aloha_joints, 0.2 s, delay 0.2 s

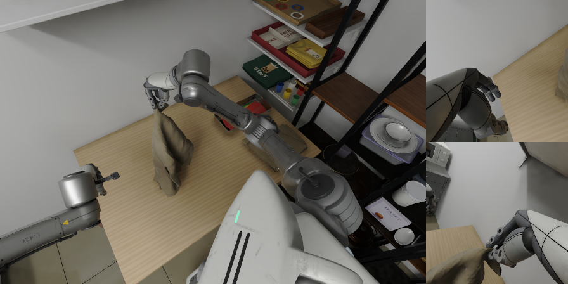R joints 48 32 -19 120 45 -94 24, 659 -125 519, 17 11 -98, 82 53 20, 0, tips 17 40 135, 30 54 136, 7 57 137, -11 51 132. L joints 80 62 -101 128 34 -66 103, 600 171 339, -1 0 -100, -100 0 1, 49, tips 13 -18 134, 25 -83 135, 6 -84 135, -12 -84 132. Torso joints 940. Base. Camera 114 52 1087, 44 -35 -83, -60 -80 2
[1.396, 1.085, -1.763, 2.232, 0.589, -1.148, 1.797, 0.48, 0.013, -0.018, 0.134, 0.025, -0.083, 0.135, 0.006, -0.084, 0.135, -0.012, -0.084, 0.132, 0.842, 0.552, -0.330, 2.101, 0.793, -1.649, 0.427, 0.00, 0.017, 0.040, 0.135, 0.030, 0.054, 0.136, 0.007, 0.057, 0.137, -0.011, 0.051, 0.132, 0.940, 0.000, 0.000, 0.000]

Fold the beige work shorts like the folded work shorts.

[1.398, 1.087, -1.762, 2.235, 0.590, -1.149, 1.797, 0.48, 0.013, -0.018, 0.134, 0.025, -0.083, 0.135, 0.006, -0.083, 0.135, -0.012, -0.084, 0.132, 0.846, 0.553, -0.327, 2.103, 0.797, -1.653, 0.430, 0.00, 0.021, 0.070, 0.122, 0.022, 0.039, 0.129, 0.006, 0.047, 0.131, -0.011, 0.052, 0.132, 0.939, 0.000, 0.000, 0.000]
